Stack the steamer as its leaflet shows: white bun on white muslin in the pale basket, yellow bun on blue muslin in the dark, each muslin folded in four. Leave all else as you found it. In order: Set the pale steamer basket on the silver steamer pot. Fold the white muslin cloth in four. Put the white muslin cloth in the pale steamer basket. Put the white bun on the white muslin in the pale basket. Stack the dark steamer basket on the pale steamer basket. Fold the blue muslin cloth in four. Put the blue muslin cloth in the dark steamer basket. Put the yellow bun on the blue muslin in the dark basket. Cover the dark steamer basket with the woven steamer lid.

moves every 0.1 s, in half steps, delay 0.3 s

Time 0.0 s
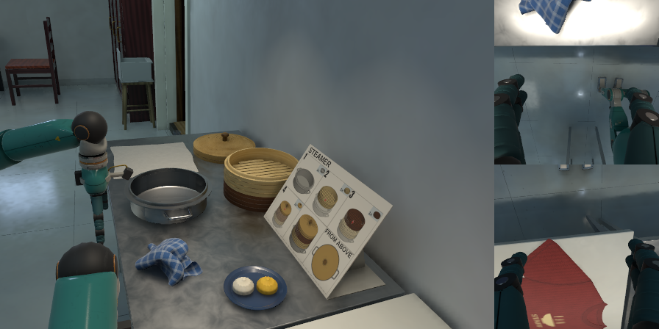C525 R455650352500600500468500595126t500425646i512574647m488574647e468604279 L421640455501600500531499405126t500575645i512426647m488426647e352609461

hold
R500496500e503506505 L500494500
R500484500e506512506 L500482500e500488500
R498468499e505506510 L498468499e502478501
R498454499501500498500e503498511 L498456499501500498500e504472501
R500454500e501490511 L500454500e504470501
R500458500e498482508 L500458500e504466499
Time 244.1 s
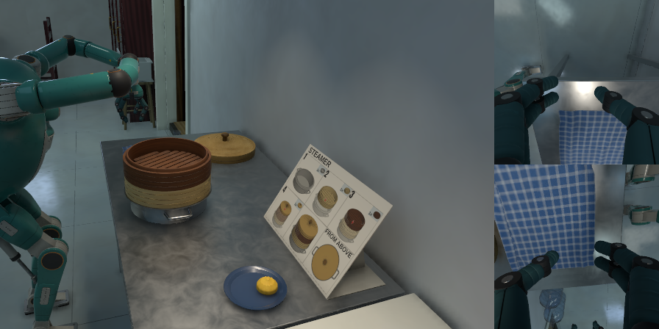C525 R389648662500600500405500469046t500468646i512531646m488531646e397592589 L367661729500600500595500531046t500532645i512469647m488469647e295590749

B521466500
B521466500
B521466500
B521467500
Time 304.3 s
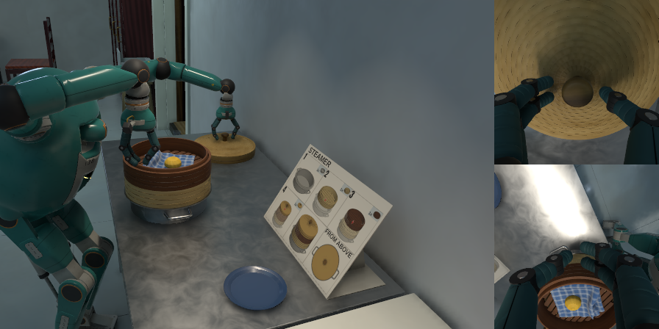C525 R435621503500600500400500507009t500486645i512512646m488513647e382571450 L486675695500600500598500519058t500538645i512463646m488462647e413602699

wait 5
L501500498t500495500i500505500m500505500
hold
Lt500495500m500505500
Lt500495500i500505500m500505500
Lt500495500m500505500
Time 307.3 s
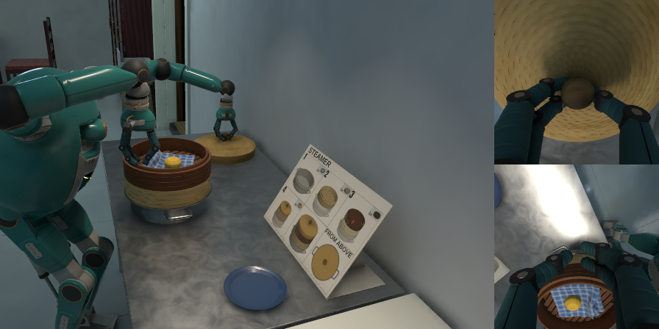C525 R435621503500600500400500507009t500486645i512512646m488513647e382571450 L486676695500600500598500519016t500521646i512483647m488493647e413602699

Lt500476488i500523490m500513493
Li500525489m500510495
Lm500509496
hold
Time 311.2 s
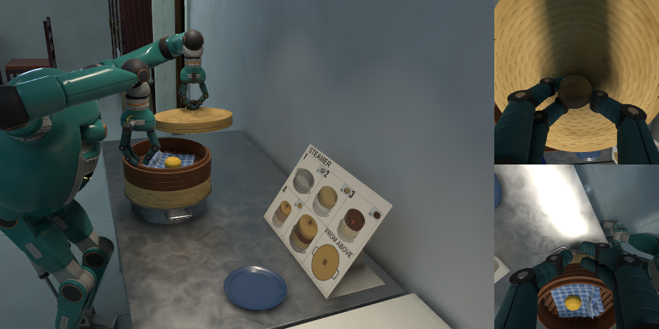C525 R435621503500600500400500507009t500486645i512512646m488513647e382572450 L457614611500600501598500519004t500514644i512484647m488501644e426575678

L467498404
L467498406
L468498410e511484426
L471496418498500499500e506484428
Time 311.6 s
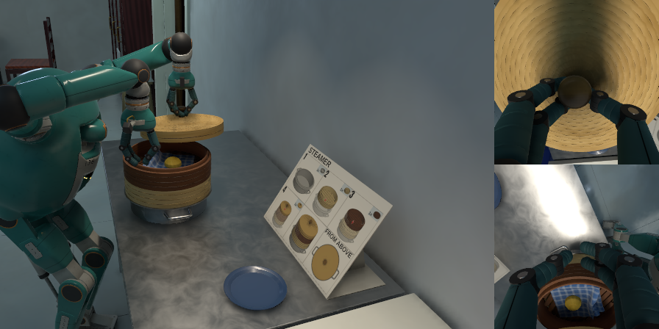C525 R435621503500600500400500507009t500486645i512512646m488513647e383572450 L450615589500600501598500519004t500514644i512484647m488501644e433573662

L476496436e503490444
L484500457e502496461
L494498479e500496481
Li500531483m500502499
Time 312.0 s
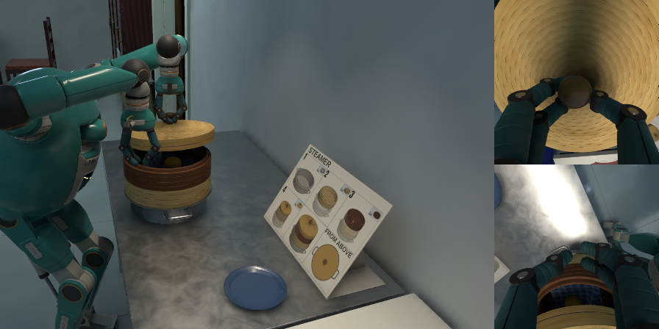C525 R435621503500600500400500507009t500486645i512512646m488513647e382571450 L443614570500600500598500519004t500514644i512484647m488501644e436570645

hold
hold
hold
hold
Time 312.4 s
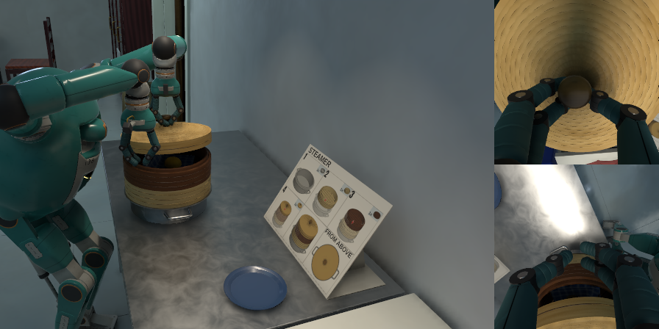C525 R435621503500600500400500507009t500486645i512512646m488513647e382571450 L442615566500600500598500519004t500514644i512484647m488501644e436570640

L501504498505500504500
L501512496509500505500
L502518492513500506500
L504520493513500506500
L502522492513500506500
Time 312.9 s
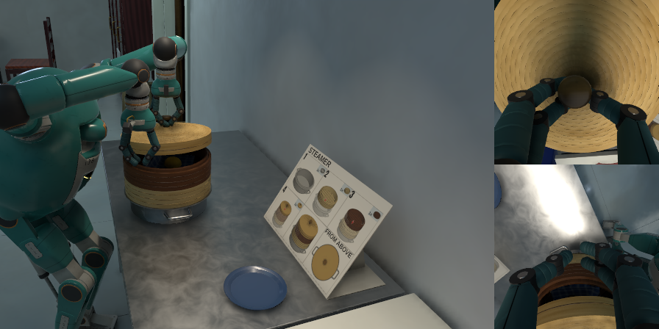C525 R435621503500600500400500507009t500486645i512512646m488513647e382571450 L442615566498600502598501519004t500514644i512484647m488501644e436570639

L502524494511500506500i500531482m500501500
L501524496
L501520498
L500518500
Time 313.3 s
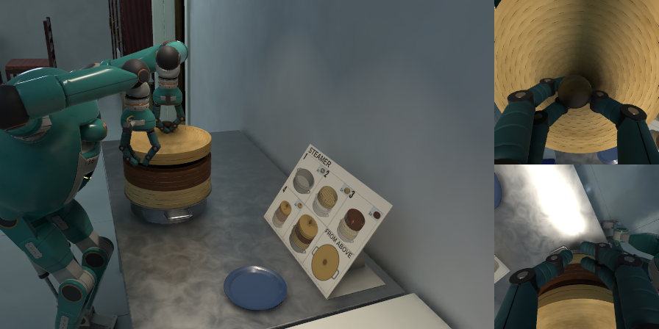C525 R435621503500600500400500507009t500486645i512512646m488513647e382571450 L442621565494599512598504519004t500514644i512484647m488501644e437572632

L500516500
L500508500
hold
hold
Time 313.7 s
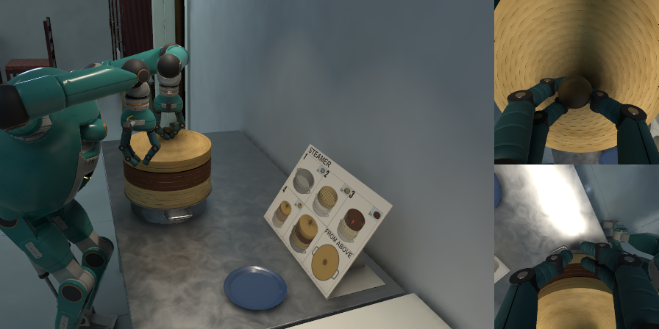C525 R435621503500600500400500507009t500486645i512512646m488513647e382571450 L443626564493599513598504519005t500514644i512484647m488500644e438575631

hold
L500498500t500481491i500532481
hold
L500500500
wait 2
Rt500492500i500509500m500508500 L500502500t500490496i500517492m500501500
Rt500483500i500517500m500517500 Lt500499500i500501500m500501500
Rt500480500i500521500m500521500 Lt500502500i500499500m500498500
Ri500515500 Lt500503500i500498500m500497500
Lt500503500i500497500m500495500
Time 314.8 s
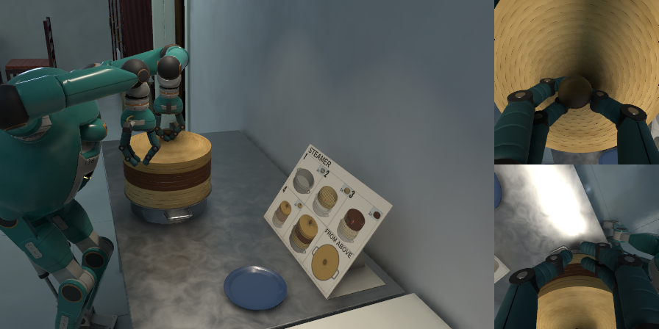C525 R435621503500600500400500507012t500485646i512514647m488514647e382571450 L443627564493599513598504519005t500514644i512484647m488500644e438575631

Lt500509500i500493499m500485501
Rm500501500 Lt500518501i500485499m500473501
Lt500518501i500486500m500464500
Lt500510501i500491500m500476501
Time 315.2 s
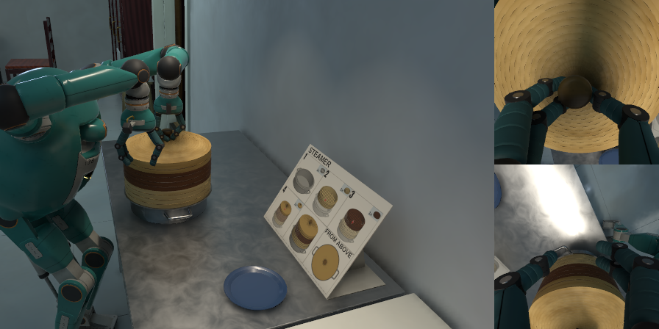C525 R435621503500600500400500507051t500465646i512533647m488534647e382571450 L443627564493599513598504519011t500517644i512481647m488498644e438575631

Lm500490501
hold
hold
hold
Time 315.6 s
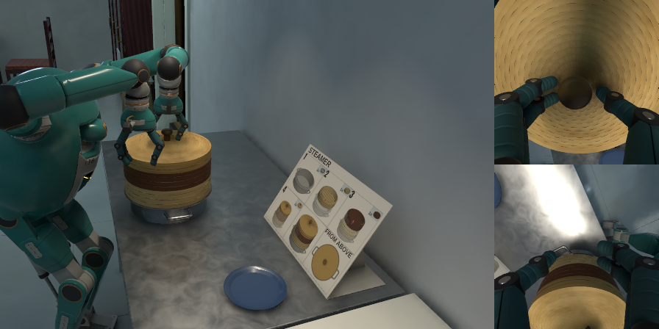C525 R435621503500600500400500507053t500465646i512534647m488535647e382571450 L443627564493599513598504519051t500535645i512467646m488466645e438575631

hold
hold
hold
R501500498
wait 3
L500480500
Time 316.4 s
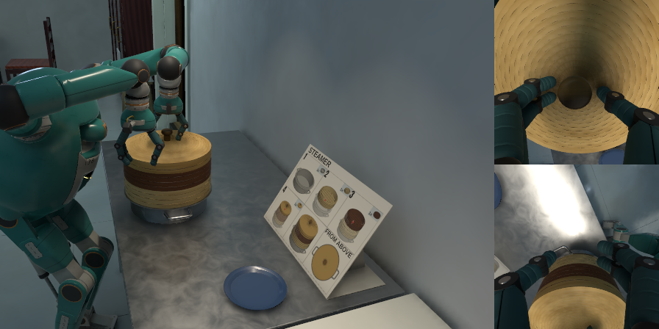C525 R435621503500600500400500507053t500465646i512534647m488535647e382571450 L443627564493599513598504519052t500535645i512466646m488465646e438575631

L499458502
Re500500500 L501438511t500501500e481452507
L503430524498500499500e478446522
L508448555495500496500e485466560
L511476585491500495500e491490594
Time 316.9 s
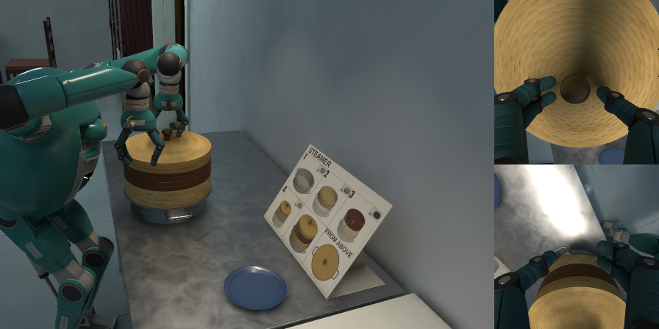C525 R435621503500600500400500507053t500465646i512534647m488535647e382571450 L443622565493599513598504519052t500535645i512466646m488465646e437573631

L512490600491500495500e488502612
L512496600490500497500e482510612
L512494590491500495500
L510498581493500496500
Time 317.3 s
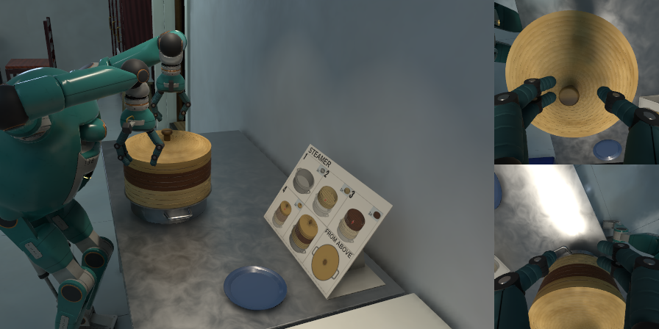C525 R435621502500600500400500507053t500465646i512534647m488535647e382571450 L444611576496600509598503519053t500536645i512466646m488465646e434565644

L508496561495500496500
L506500542496500499500
L504500520
hold
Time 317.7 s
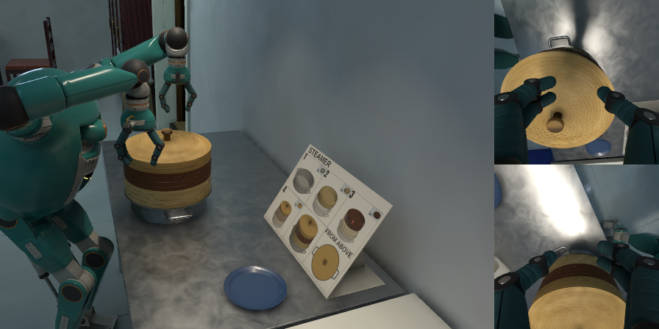C525 R435621503500600500400500507053t500465646i512534647m488535647e382572450 L447610596500600502598500519053t500536645i512466646m488465646e429568666

hold
hold
hold
hold
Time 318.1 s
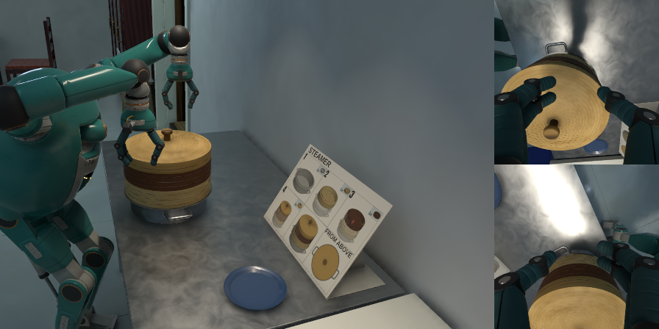C525 R435621503500600500400500507053t500465646i512534647m488535647e382572450 L448610602500600500598500519053t500536645i512466646m488465646e426569672

hold
hold
hold
hold
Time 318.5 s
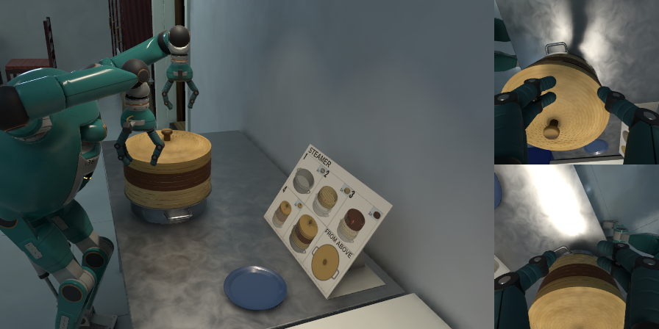C525 R435621503500600500400500507053t500465646i512534647m488535647e382572450 L448610602500600500598500519053t500536645i512466646m488465646e426569672

hold
hold
hold
hold
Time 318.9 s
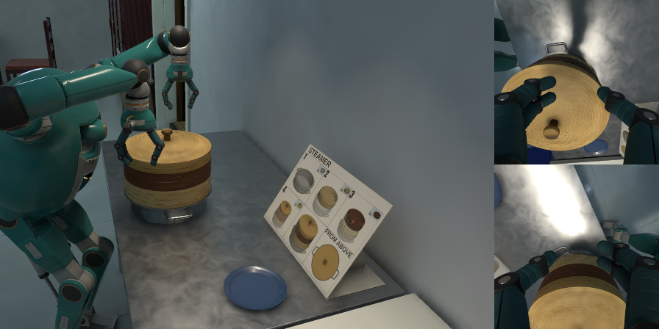C525 R435621503500600500400500507053t500465646i512534647m488535647e382572450 L448610602500600500598500519053t500536645i512466646m488465646e426569672

done
